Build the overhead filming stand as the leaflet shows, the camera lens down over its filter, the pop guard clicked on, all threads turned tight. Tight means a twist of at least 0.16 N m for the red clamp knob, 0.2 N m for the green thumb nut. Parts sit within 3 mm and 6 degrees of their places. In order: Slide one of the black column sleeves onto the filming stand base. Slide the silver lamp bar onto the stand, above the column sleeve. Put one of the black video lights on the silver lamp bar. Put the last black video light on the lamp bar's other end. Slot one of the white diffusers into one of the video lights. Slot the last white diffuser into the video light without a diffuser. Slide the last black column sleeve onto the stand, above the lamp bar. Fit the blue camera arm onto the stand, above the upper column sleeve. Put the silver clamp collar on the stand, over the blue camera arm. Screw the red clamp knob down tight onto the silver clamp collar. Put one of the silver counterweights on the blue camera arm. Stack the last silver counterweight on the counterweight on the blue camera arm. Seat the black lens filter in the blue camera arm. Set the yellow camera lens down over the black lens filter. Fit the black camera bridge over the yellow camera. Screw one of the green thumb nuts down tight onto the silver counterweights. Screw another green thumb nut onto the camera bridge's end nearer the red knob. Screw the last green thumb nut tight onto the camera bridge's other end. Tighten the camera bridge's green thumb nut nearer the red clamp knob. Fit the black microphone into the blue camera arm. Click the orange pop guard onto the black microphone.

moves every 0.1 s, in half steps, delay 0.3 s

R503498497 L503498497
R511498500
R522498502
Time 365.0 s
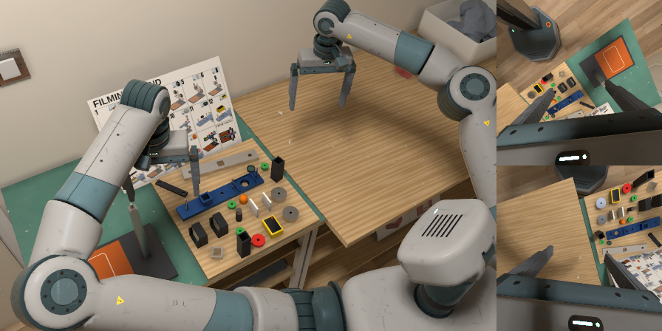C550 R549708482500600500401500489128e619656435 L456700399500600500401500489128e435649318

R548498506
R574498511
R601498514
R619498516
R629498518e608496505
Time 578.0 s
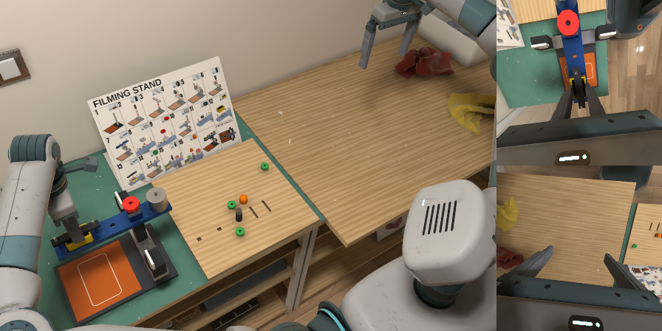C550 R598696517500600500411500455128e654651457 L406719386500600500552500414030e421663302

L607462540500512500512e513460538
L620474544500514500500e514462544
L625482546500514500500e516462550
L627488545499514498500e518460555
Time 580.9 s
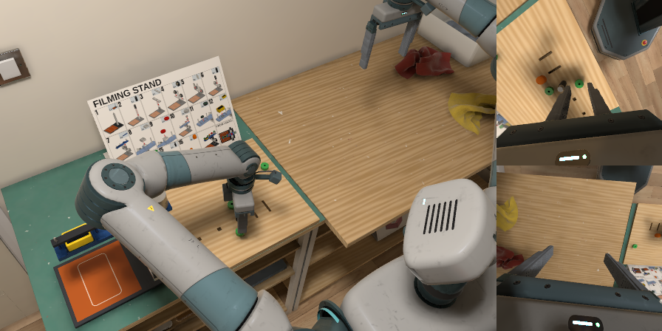C550 R598696517500600500410500455128e654651457 L498762421500600501516500401042e441659368

hold
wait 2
L498512496
L498524496
L498542496498500501500
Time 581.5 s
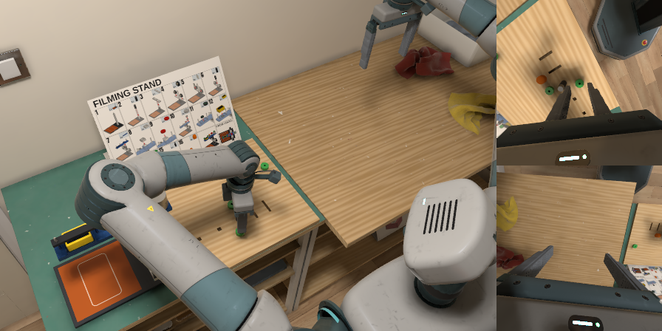C550 R598696517500600500411500455128e654651457 L498762421500600501516500401042e441659367

L498552496
L498554496
L499544498
L501526497
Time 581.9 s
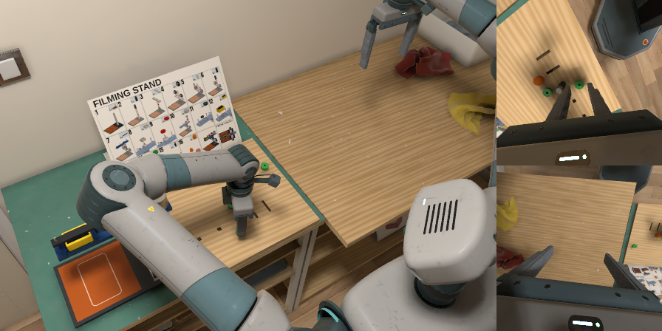C550 R598696517500600500411500455128e654651457 L498768421500600500516500401042e441663370

Le502504506
hold
hold
hold
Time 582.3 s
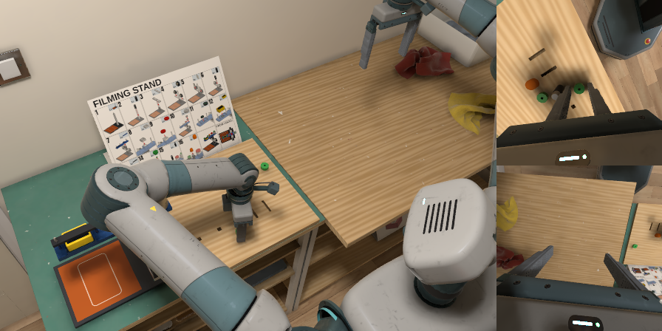C550 R598696517500600500411500455128e654651457 L498774421500600500516500401042e441666371

L499498498500500500460
L499498498500500500460
L499498498500500500472
hold
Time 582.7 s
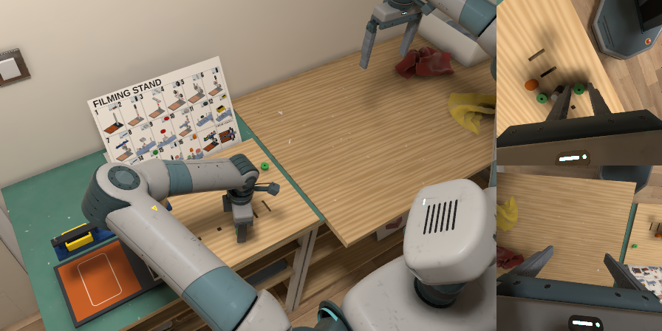C550 R598696517500600500411500455128e654651457 L498774421500600500516500401027e441666371

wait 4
L498486496
L494470496
L481440495502494499500
L466416492500486500500
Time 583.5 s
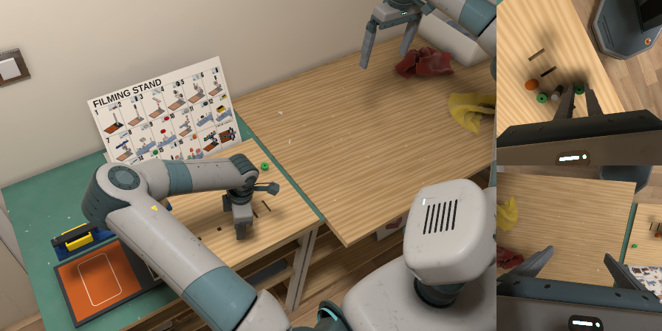C550 R598696517500600500411500455128e654651457 L498774421500600500516500401024e441666371

L450398488500478500500e480448437
L437388485500474500500e478446427
L429384484500472500500e478448420
L426384483500470500500e480456420
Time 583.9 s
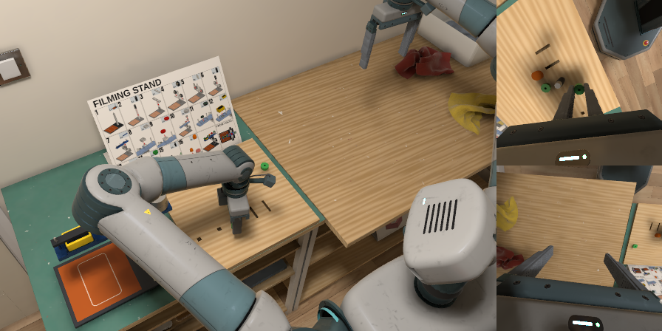C550 R598696517500600500411500455128e654651457 L493761420500600500523500403024e438659363

L426384483498470501500e484460424
L424386484498470501500e488464429
L424386484498470501500e492466434
L423386482500470500500e496468439
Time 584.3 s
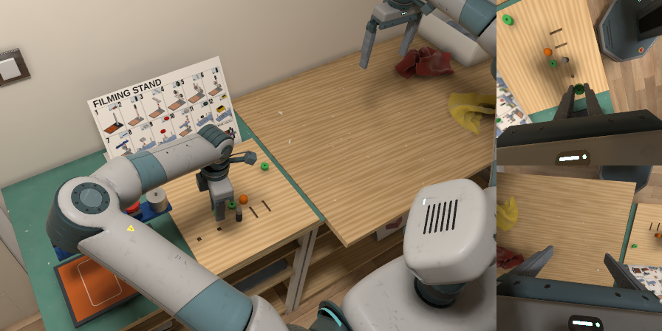C550 R598696517500600500410500455128e654651457 L480741418501600501540500408024e434650348

L421388481501468502500
L416394480501466502500
L409416479498464501500
L405442481498462501500
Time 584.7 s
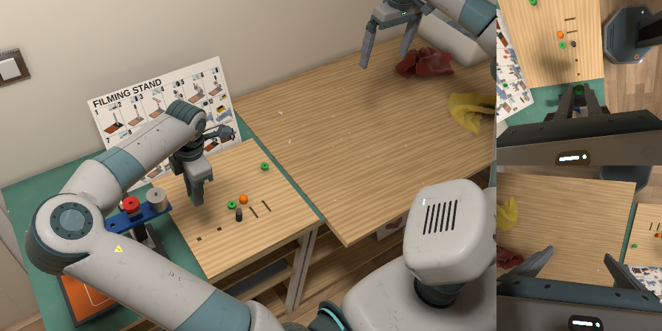C550 R598696517500600500411500455128e654651457 L467722415501600501556500417024e433644336

L421474483498468501500
L443492487501478502500
L468500491501488502500
hold
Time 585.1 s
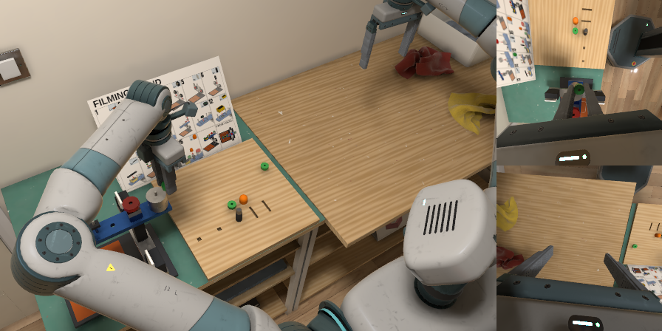C550 R598696517500600500410500455128e654651457 L451710412501600500572499431024e431644328

hold
hold
hold
hold
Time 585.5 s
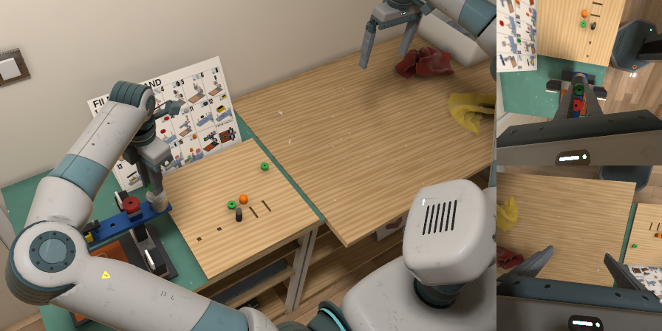C550 R598696517500600500411500455128e654651457 L447710411500600501576500435024e431645327

L504498498
hold
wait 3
L501506497e503496507
L503512497
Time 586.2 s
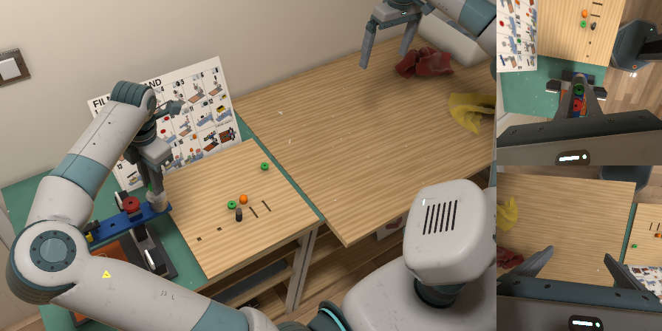C550 R598696517500600500411500455128e654651457 L447710411500600501576500435024e431644327

L504516498
L504516498
L501516497500498500500
L499514498
L501510497
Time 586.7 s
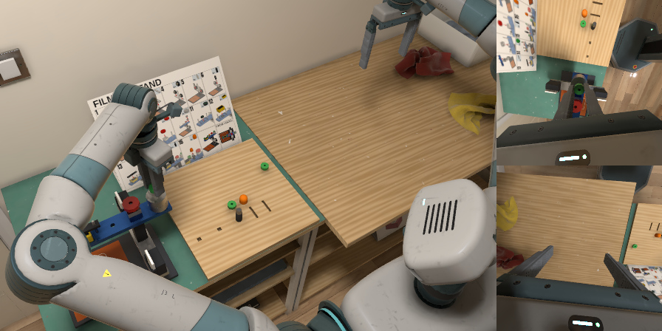C550 R598696517500600500411500455128e654651457 L448712411500600501576500435024e431644327

hold
hold
hold
L501500497500544500500
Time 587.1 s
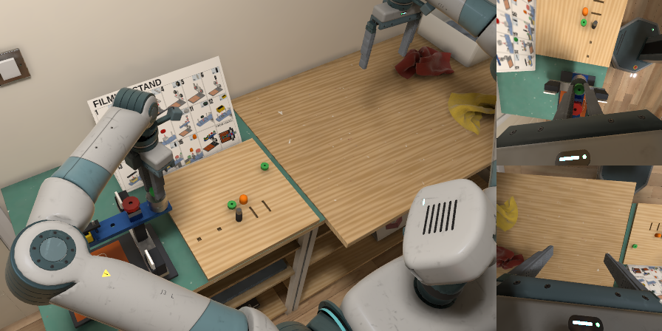C550 R598696517500600500411500455128e654651457 L447715411500600500576500435024e430645327

L501500497500588500500
L501500497500620500500e489526509
L502500499500628500500
L502500499500630500500
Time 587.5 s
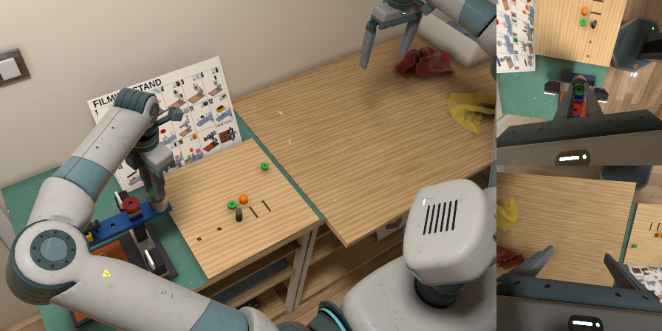C550 R598696517500600500411500455128e654651457 L448715411500600500567500426024e429647327

L502500499500630500500e489528511
L501500497501630497500
L501500497501630497500e492522508
L501500497499630498500
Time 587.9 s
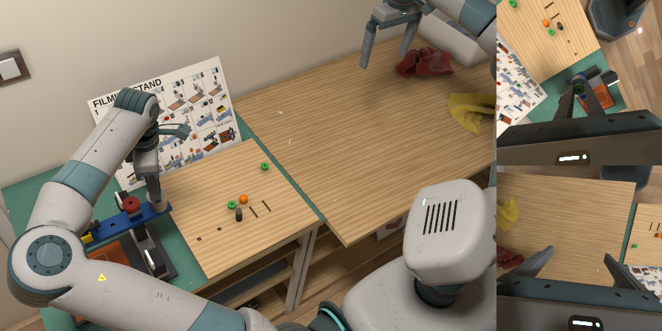C550 R598696517500600500411500455128e654651457 L448715411500600500498500400024e427651328

L502500499500630500500
L501500497500630500500e493522509
L501500497502630499500
L501500497501630497500
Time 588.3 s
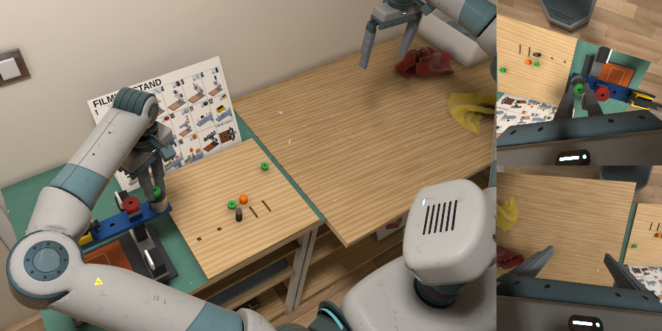C550 R598696517500600500410500455128e654651457 L447715411500600500428500431024e426655329

L501500497500630500500e494520511
L501500497500630500500
L501500497500630500500
L501500497499630498500e495520509
